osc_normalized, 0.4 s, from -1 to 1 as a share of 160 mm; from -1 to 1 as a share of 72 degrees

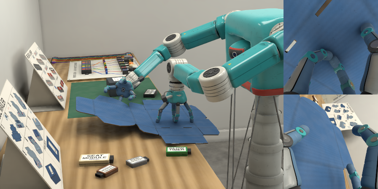R 623 -87 893, 37 93 -4, 90 -35 28, 96, tips 0 -55 123, 54 0 123, 0 54 123, -55 0 123. L 411 80 815, 7 1 -100, 100 3 7, 124, tips 0 70 123, 5 0 121, 0 -67 124, -5 0 121. Base. Camera 713 1724 1372, -10 -96 -26, -99 12 -4

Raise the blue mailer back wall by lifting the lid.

[-0.256, 0.021, 0.247, -0.096, -0.269, 0.129, -0.52, 0.000, 0.000, 0.000, 0.000, 0.000, 0.000, 0.000, 0.000, 0.000, 0.000, 0.000, 0.000, 0.005, 0.000, -0.031, -0.001, 0.063, -0.006, -0.99, 0.000, 0.022, -0.008, -0.045, 0.000, -0.022, 0.000, -0.061, -0.029, 0.005, 0.000, -0.008, 0.000, 0.000, 0.000]
